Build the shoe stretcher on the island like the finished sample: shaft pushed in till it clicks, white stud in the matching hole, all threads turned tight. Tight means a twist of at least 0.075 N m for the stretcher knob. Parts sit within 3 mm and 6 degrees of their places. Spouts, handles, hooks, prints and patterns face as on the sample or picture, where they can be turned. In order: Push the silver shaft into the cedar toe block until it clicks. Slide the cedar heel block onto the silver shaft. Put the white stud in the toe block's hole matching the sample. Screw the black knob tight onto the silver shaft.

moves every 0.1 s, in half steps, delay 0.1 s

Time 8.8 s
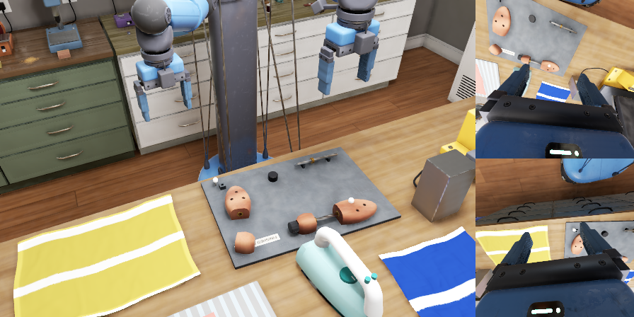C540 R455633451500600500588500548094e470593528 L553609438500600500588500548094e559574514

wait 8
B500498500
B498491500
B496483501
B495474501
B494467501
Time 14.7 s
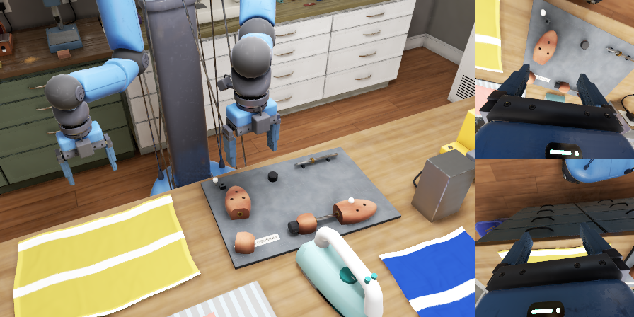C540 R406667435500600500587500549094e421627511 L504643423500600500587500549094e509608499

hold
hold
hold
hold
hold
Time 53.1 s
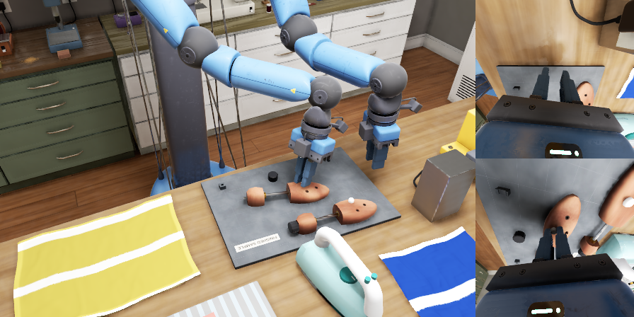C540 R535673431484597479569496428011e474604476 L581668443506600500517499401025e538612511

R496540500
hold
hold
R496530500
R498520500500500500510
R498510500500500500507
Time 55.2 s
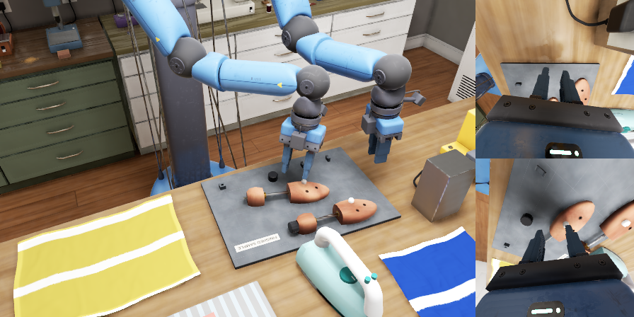C540 R531668434489598484591504459042e466611479 L582662442506600500517499401025e539612511

R466506525518410503500 L431516465513500507500
R466506525518410499500 L412522453517500509500
R466508525516414497500 L410522453517500509500
R468510523514420497500 L421516460513500507500
R477514518510440497500 L448510476508502505500
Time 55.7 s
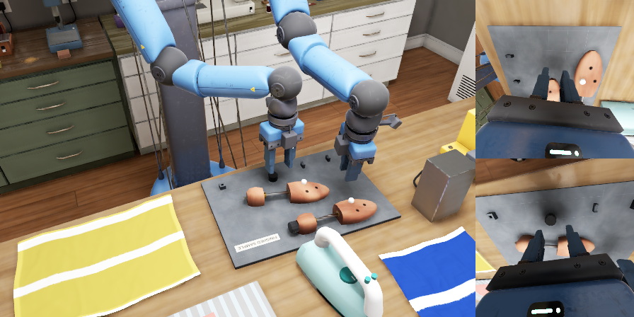C540 R521669442499600496587503549044e453619483 L561668431499599514516514402025e534605499

R489516511506464498500 L475504490
R494512506502482500500 L492502497
R498508502
hold
hold
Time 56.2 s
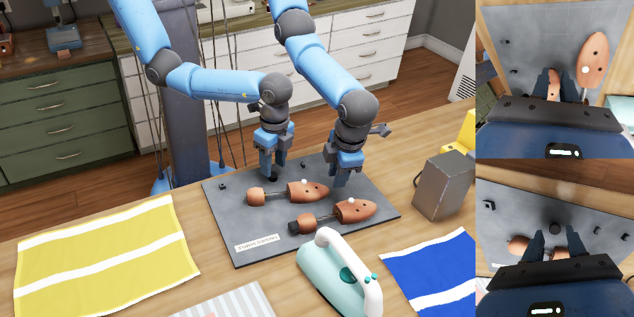C540 R518673444500600500572500569044e449621484 L555669429497598517515517403025e532601494

hold
hold
R500502502
R500506502
R500518500
R500526500
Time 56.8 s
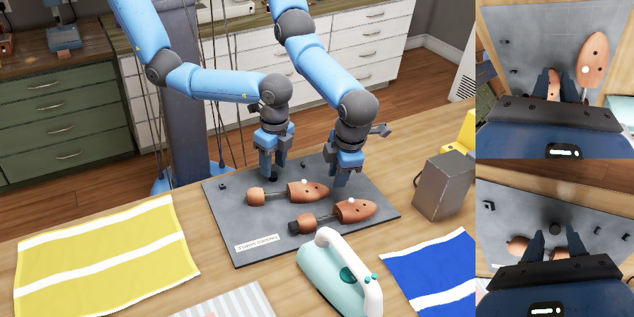C540 R518673444500600500572500569044e449621485 L555669429497599517515517403025e532601494

R500526500
R500524500500500500460
R500514500500500500460
R500506500500500500460
hold
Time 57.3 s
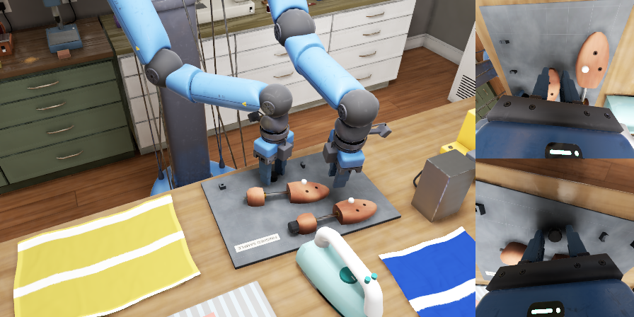C540 R518680444500600500572500569044e449621484 L555669429497599517515517403025e532601494

hold
R500498502500500500469
hold
R500500500
hold
hold
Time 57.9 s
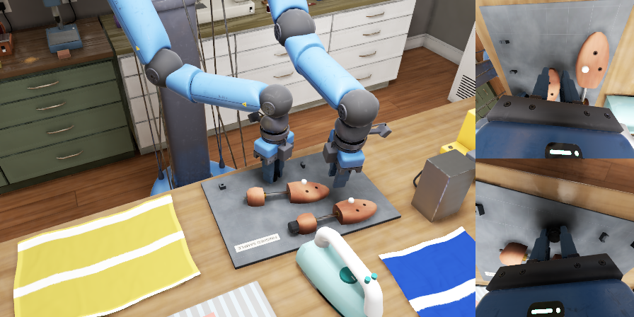C540 R518680444500600500572500569024e449621484 L555669429497599517515517403025e532601494

hold
R500494500 L500494500
R500486500500498498500 L500488500
R494470496500488494500 L500476500
R487458493501476488500 L496468500
R479454486500456478500 L482476499
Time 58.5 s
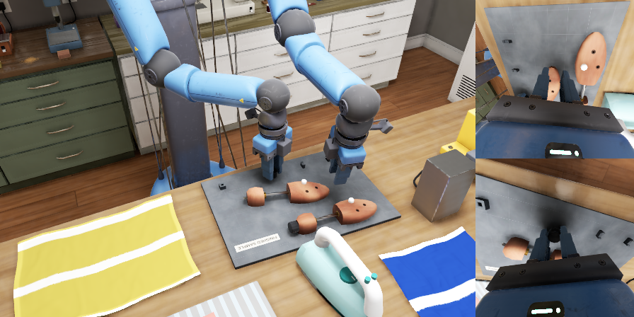C540 R518675443503600500567498574024e448621485 L555665428497599517515517403025e532601494

R472456478497438468500 L460492499
R466458477493430462500 L428502498502500500500
R464458475487426461500 L403508496
R466460475481426459500 L393510494
R466460475477428458500 L397514496
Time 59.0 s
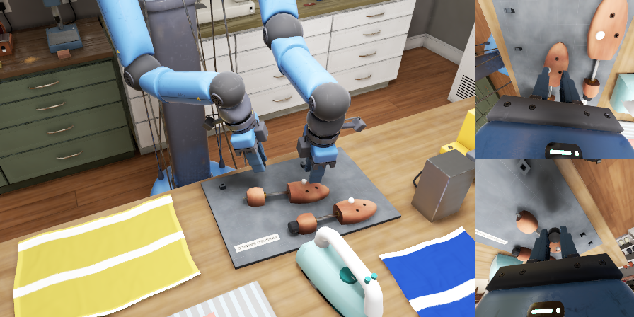C540 R510664438531595504517490598024e434625488 L540664428497598517515518403025e525604496

R466458475471432458500 L421518496
R466458475464434457500 L452518498
R466458475460436455500 L478514500
R466456475456440455500 L494508500
R464456475452446456500
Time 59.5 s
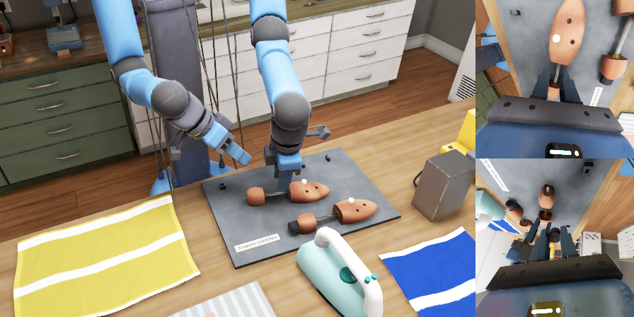C540 R499651430566574510452531582024e425627492 L522668427497598518516518403025e517606496

R464454475448448454500
R464454475444452452500
R464456475442458452500
R466460477445466458500 L500500500
R470464482453474464500
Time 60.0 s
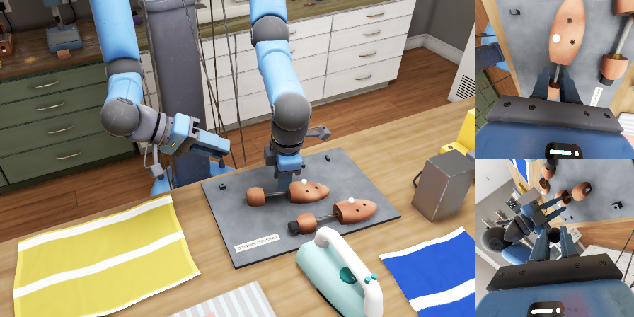C540 R489639423588546513452584527024e421627492 L522668427497598518516518403025e517606496

R481476489470484476500
R492490495485492489500
R498496498494498496500
hold
hold
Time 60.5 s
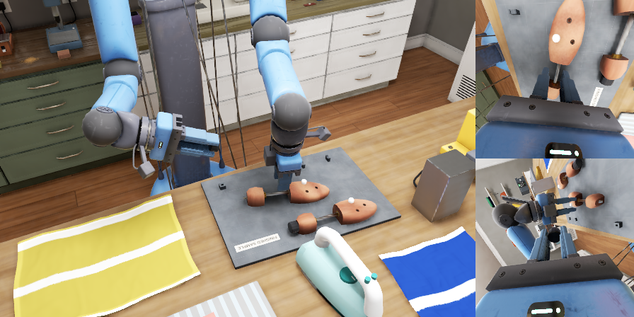C540 R485634420593534515465593505024e420627490 L522669427497598518515518403025e517606496

L500502500
L500510498
L500526498
L500538498
L500540500
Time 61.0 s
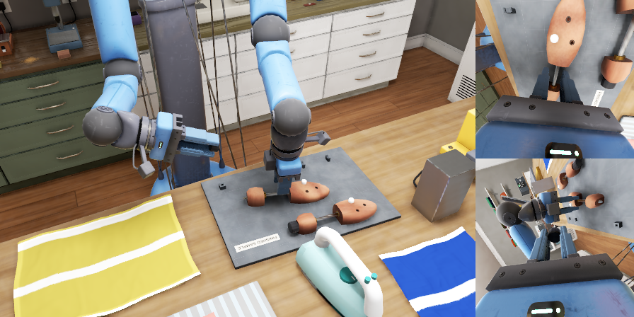C540 R485634420593535514464593505024e420627490 L522673427497598518515518403025e517605495

L500534502498500500475
R500500502 L500522502
hold
L498502502
L498500502
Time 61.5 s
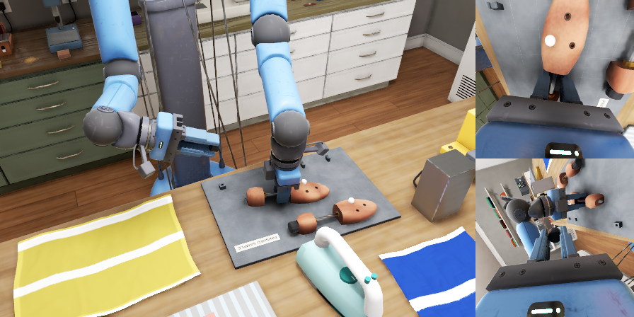C540 R485634420593535514464593505024e420627490 L522679427497599517515517403016e518604495

L500500500
hold
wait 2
R502504500 L500494500
R504514500 L500488500
R510532503 L500470500498500506500
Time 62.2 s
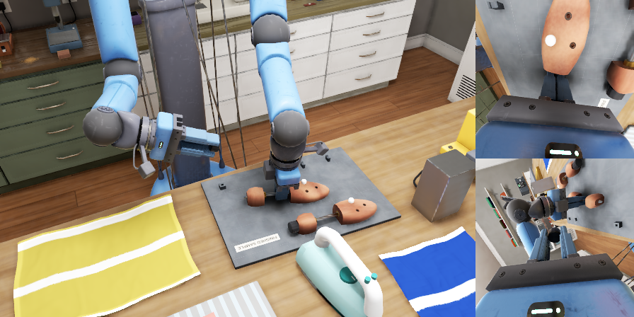C540 R485635420593535514464593505024e420627490 L522679427497599517515517403007e517605495

R516546505 L498450500497500514500
R523542506 L498440500498500524500
R525530506 L498436500497500532500
R522518504 L498442498495500535500
R518510503 L498452500494500531500
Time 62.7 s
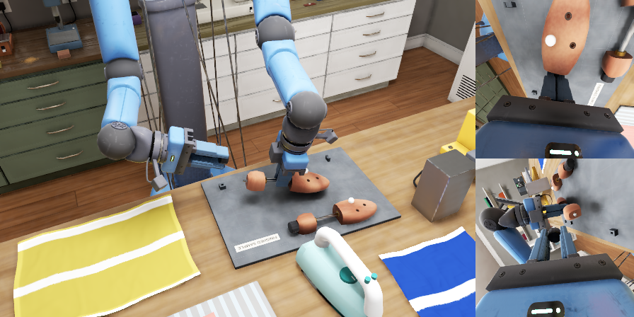C540 R490645421593535515464593505024e421627491 L521666427480597514512517402007e521606497

R510504501 L498468500498500520500
R504500502 L498484500499500510500
L498492500
hold
hold
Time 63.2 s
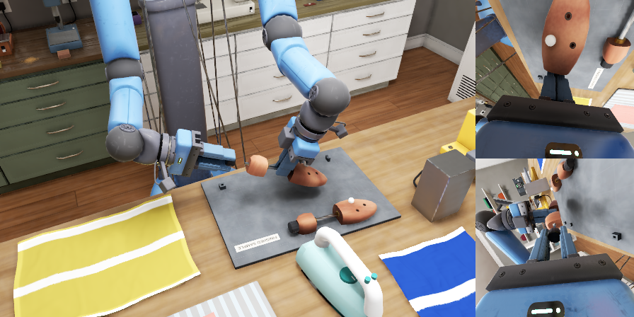C540 R493646422593535514464593505024e421627491 L521659427464593511510516402007e525606498

hold
R502500500
R504502500500500498500 L500498500
R514506503
R522508504
R524508504
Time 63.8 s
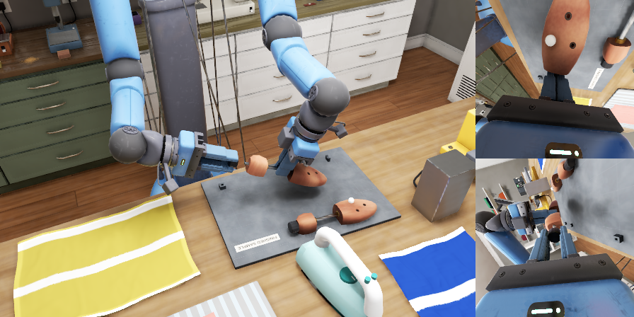C540 R496647422593534515465594505024e422627491 L521659427464593511510516402007e525606498

R522508504
R518506503
R514504501
R508504501
R502502502
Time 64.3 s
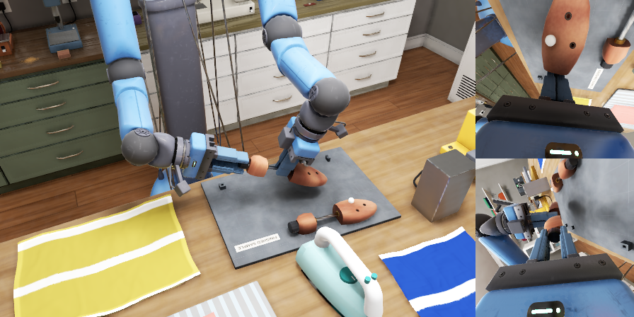C540 R501649422593534515465594505024e422627490 L521659427464593511510516402007e525606498

hold
hold
R502502502543516507500
R502502502585532513500
R502500502600538516500
R502500502602538518500
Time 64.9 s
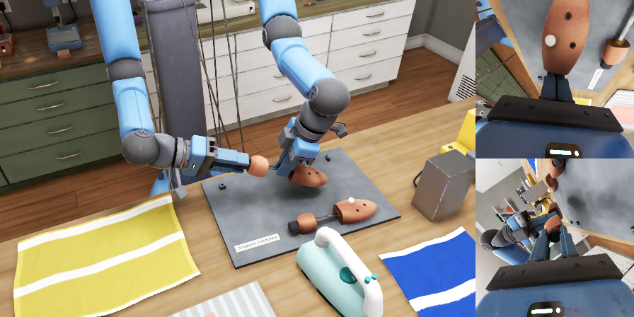C540 R501649422593533514464589529024e422627491 L521659427465593511510516402007e525606498

R502500502602538516500
R502502500602538516500
R502502500602536516500
R502500500602538516500
R502500502600538518500
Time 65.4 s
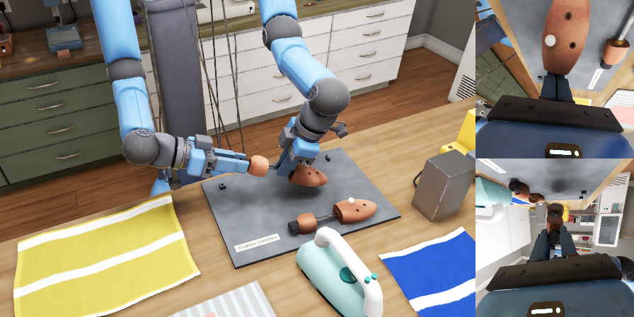C540 R501649423593534514479518596024e422627491 L521659427465593511510516402007e525606498

R502500502600538516500
R502502500602538516500
R502502500602538516500
R500500500602538518500
R500500500602538518500
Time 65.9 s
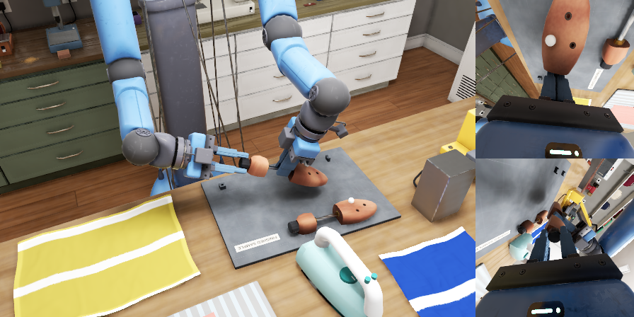C540 R501649423593534515518423561024e423627491 L521659427464593511510516402007e525606498

R502502500600538516500
R502502502600538516500
R502500502602538518500
R502500500602538518500
R502502500602538518500
